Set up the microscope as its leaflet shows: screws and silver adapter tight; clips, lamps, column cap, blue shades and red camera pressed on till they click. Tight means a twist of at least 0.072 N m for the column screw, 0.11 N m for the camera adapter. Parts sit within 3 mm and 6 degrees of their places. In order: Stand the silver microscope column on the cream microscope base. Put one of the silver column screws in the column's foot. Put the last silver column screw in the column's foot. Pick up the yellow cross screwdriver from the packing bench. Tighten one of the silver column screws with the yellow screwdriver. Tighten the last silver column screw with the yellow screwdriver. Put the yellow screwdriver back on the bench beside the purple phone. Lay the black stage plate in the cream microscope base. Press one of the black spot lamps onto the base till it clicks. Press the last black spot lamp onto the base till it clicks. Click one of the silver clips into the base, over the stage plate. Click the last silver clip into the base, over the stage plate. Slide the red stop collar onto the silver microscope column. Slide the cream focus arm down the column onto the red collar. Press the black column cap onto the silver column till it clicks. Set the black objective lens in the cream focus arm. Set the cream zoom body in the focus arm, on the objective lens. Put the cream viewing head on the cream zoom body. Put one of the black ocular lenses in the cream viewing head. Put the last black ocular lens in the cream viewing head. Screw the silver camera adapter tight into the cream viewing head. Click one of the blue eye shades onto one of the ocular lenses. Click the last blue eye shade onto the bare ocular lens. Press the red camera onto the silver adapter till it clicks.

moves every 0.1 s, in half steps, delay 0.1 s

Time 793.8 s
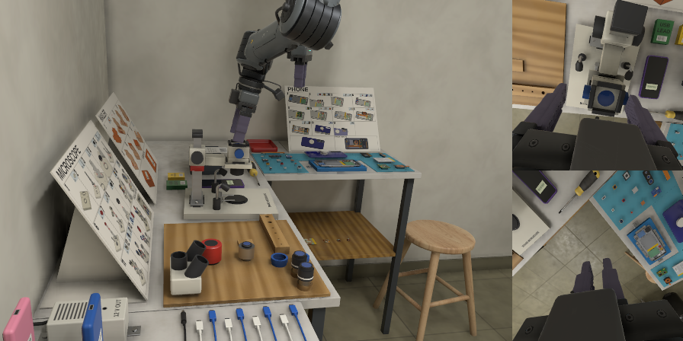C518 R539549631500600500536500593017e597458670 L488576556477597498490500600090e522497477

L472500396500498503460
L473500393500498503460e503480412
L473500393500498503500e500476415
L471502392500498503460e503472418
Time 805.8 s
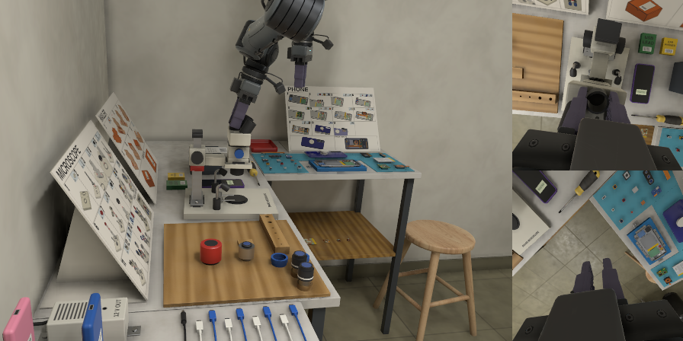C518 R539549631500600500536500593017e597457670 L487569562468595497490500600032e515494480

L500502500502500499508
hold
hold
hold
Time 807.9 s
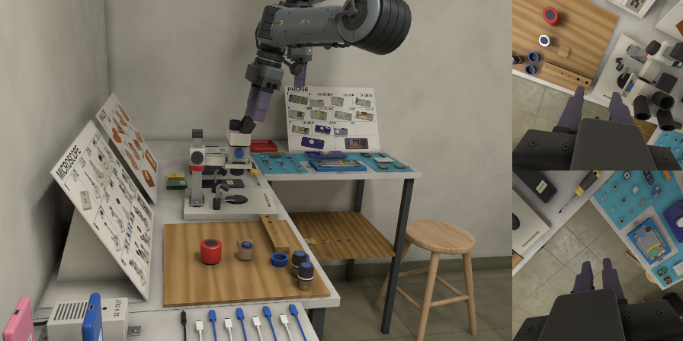C518 R539549631500600500536500593017e597457670 L502557525480598495460497591040e552495447

L535536410504476492500e535468433
L533548414505478493500e510462430
L528560420503482495500e493458431
L527570426502482493500e487460443
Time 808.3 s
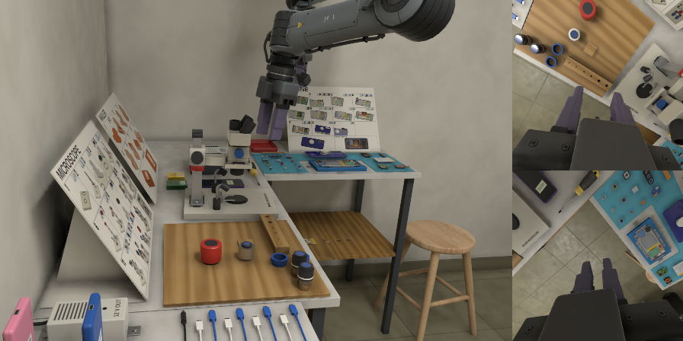C518 R539549631500600500536500593017e597458670 L509566505487599496444496583043e556487432

L527572432502482493500
L525572433503484495500
L528574430505484493500
L527574432505482493500
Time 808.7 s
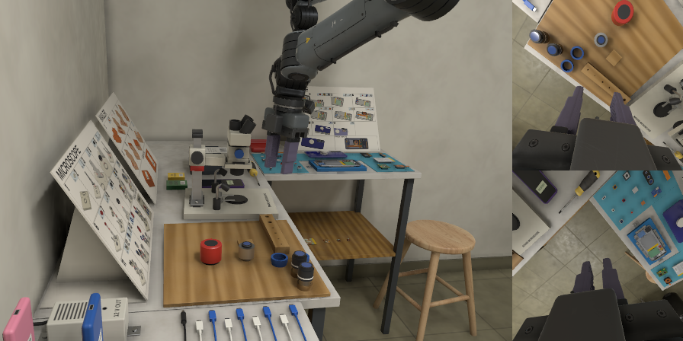C518 R539549631500600500536500593017e597457670 L515582490492600496434498575043e556481424

L525572433503482495500e507490489
L525572433503484495500
L524570431503484495500
L526566437503484495500
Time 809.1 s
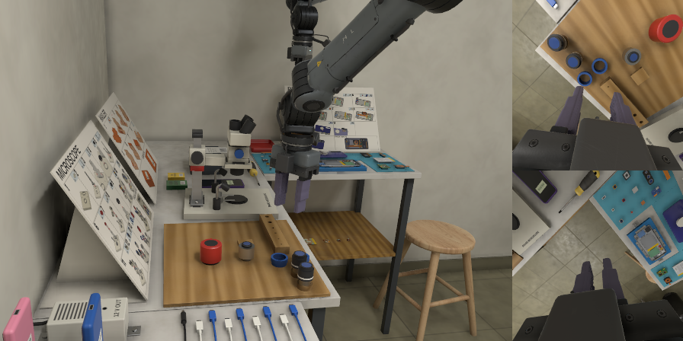C518 R539549631500600500536500593017e597457670 L521599475497600498424499565043e558480424

L519552451502488496500
L512538464500492497500
L506520482502496499500
hold
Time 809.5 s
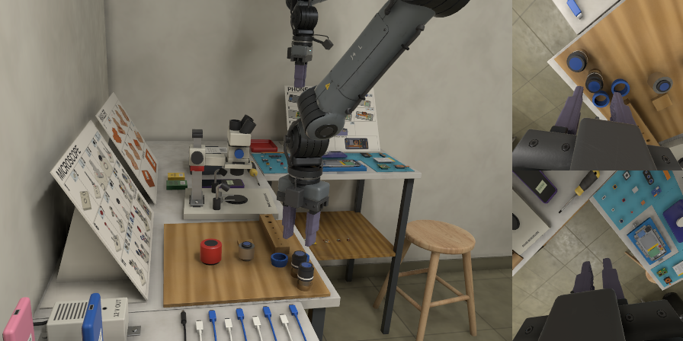C518 R539549631500600500536500593017e597457670 L525609465500600500419500559043e559481426

hold
hold
hold
L503524500
L503546500
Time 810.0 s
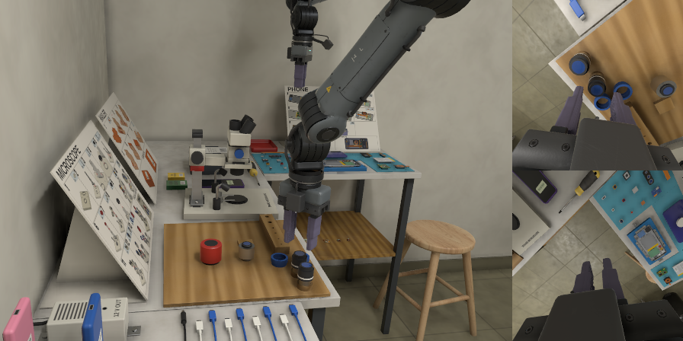C518 R539549631500600500536500593017e597457670 L525610465500600500419500559043e559482427

L503552503500498500500e487528534
L498546501
L499526498
L500508500
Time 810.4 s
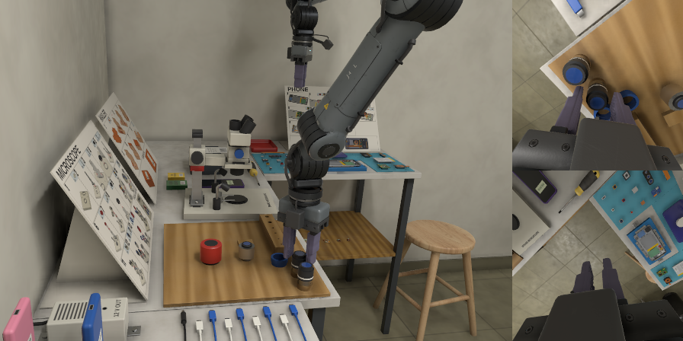C518 R539549631500600500536500593017e597457670 L525621465500600500419500558043e557487433

hold
L500500500500500500460
L500500500500500500460
L500500500500500500460
